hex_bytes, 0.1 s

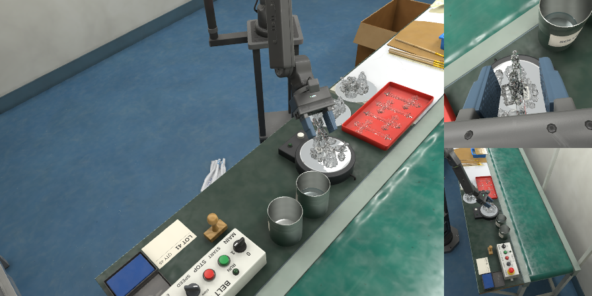R 169 661 711, 23 59 -78, -96 0 -28, 47. Camera 1550, -9 69 71, 99 14 0

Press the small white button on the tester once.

7B47FB76A800800800803
